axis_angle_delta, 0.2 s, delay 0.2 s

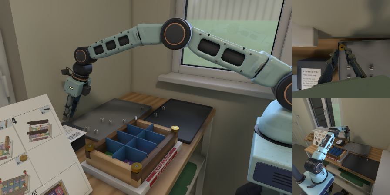R 802 131 854, 36 10 -93, 26 -97 -1, 25. Base. Camera 128 668 1237, 45 -82 -35, -87 -49 2

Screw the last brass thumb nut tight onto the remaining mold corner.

position: 1.5 0.3 -0.1; rotation: 0.11 -0.22 0.97 5.7
base: 0.0 0.0 0.0
